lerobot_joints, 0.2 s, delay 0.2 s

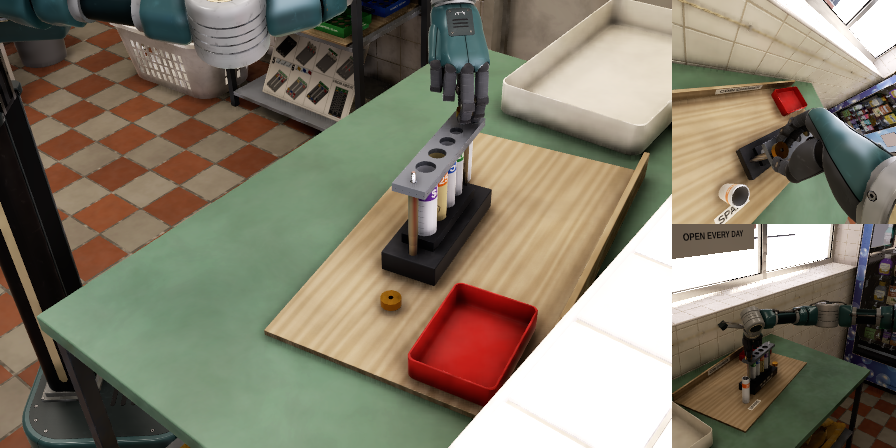R joints 84 22 -76 53 43 -111 108, 689 -242 178, -2 0 -100, 5 -100 0, 21, tips 15 29 124, 23 65 125, 6 65 125, -10 40 62, -21 40 56. Torso joints 694. Base. Camera 530 -1220 748, -3 79 -61, 100 -1 -5
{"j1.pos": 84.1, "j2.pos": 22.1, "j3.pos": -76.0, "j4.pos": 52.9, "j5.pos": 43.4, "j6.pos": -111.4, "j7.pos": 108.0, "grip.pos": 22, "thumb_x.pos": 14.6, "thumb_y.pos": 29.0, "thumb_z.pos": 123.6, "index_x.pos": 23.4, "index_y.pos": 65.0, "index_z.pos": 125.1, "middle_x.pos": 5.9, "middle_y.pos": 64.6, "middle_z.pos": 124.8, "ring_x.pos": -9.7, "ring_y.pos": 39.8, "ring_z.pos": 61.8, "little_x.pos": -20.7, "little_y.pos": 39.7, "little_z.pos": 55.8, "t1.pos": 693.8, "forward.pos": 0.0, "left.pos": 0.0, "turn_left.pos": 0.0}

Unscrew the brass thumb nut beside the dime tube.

{"j1.pos": 83.9, "j2.pos": 29.6, "j3.pos": -78.3, "j4.pos": 65.9, "j5.pos": 44.7, "j6.pos": -103.4, "j7.pos": 97.1, "grip.pos": 6, "thumb_x.pos": 15.9, "thumb_y.pos": 43.6, "thumb_z.pos": 119.6, "index_x.pos": 22.3, "index_y.pos": 57.3, "index_z.pos": 123.1, "middle_x.pos": 5.9, "middle_y.pos": 57.0, "middle_z.pos": 122.5, "ring_x.pos": -9.7, "ring_y.pos": 39.8, "ring_z.pos": 58.9, "little_x.pos": -20.7, "little_y.pos": 39.7, "little_z.pos": 53.5, "t1.pos": 694.4, "forward.pos": 0.0, "left.pos": 0.0, "turn_left.pos": 0.0}
